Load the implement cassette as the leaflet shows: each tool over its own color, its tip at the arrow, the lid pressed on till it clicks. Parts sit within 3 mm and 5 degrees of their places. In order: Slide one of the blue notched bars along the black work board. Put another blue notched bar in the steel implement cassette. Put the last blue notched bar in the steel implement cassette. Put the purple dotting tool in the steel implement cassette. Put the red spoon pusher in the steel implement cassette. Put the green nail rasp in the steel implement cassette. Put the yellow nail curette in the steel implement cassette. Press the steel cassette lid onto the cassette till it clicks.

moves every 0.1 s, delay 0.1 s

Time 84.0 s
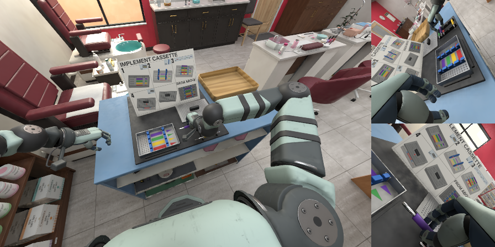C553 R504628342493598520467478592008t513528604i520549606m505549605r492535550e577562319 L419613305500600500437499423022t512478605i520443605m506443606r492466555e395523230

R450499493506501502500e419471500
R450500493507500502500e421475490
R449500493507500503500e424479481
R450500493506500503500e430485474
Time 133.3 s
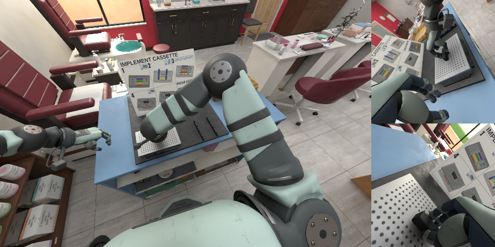C553 R466633329500600501466499594010t511528604i519551605m501551605r492537547e522538308 L420613305500600500437500423022t512478605i520443605m506443606r492466555e396523230

R501504499
R502505499
R502507499
R502511499
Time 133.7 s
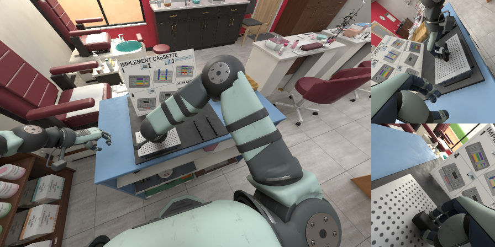C553 R465634330499600502466498594010t511528604i519551605m501550604r492537547e521539309 L419613306500600500437500423022t512478605i520443605m506443606r492466555e395523231

R502515499
R502516499
hold
R502516499
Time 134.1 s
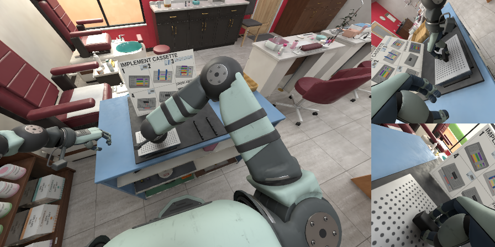C553 R465634331498600503466497594010t511528604i519550605m501550604r492537547e520540311 L419613306500600500437500423022t512478605i520443605m506443606r492466555e395523233

R502515499
R502509499
R502502499
R502497499
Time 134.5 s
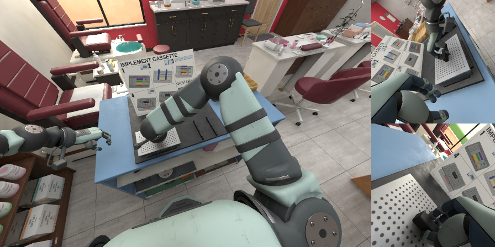C553 R465634331499600502466498594010t511528604i519550605m501550604r492537547e520540310 L419613306500600500437500423022t512478605i520443605m506443606r492466555e395523232

R502494499
R502494498
hold
hold
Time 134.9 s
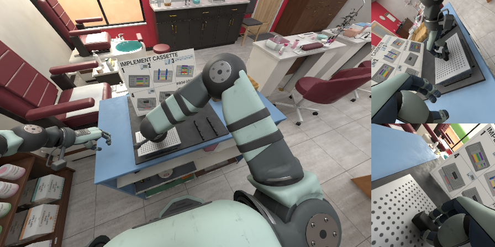C553 R466633329500600501466499594010t511528604i519551605m501550604r492537547e522538308 L420613305500600500437500423022t512478605i520443605m506443606r492466555e396523230

R501496499
hold
hold
hold
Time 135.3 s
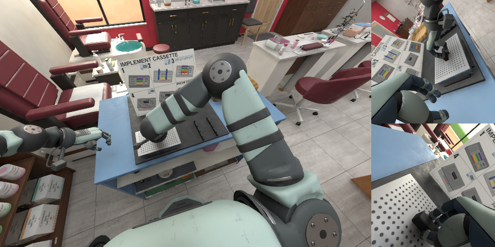C553 R466633329500600501466499594010t511528604i519551605m501551605r492537547e522538308 L420613305500600500437500423022t512478605i520443605m506443606r492466555e396523230

R502501499
R502505499
R502506499
R502508499e498510504
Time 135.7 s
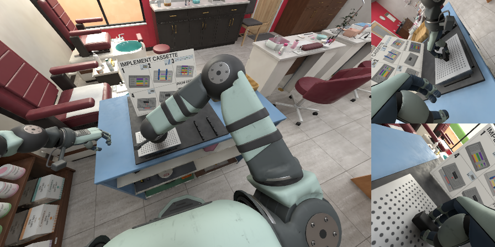C553 R466634329499600501466498594010t511528604i519550605m501550604r492537547e521539309 L420613305500600500437500423022t512478605i520443605m506443606r492466555e396523231

R502514499
R502519499
R502521499
hold
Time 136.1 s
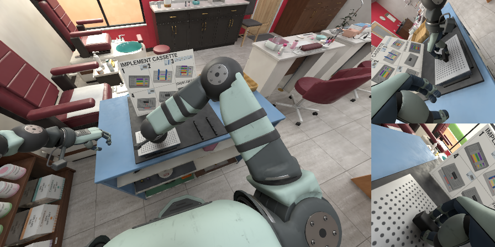C553 R464634331498600503466497594010t511528604i519550605m501550604r492537547e520541311 L419613306500600500437500423022t512478605i520443605m506443606r492466555e395523233

R502522499
R502520499
R502511499
R502502499
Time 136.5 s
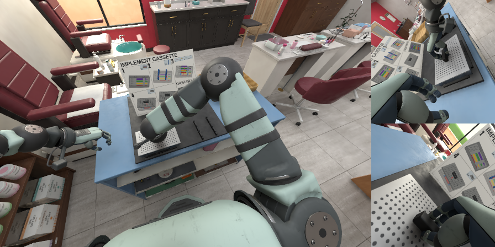C553 R464634331499600502466498594010t511528604i519550605m501550604r492537547e520541311 L419613306500600500437500423022t512478605i520443605m506443606r492466555e394523233

R502497499
R502495498
R502494498
hold
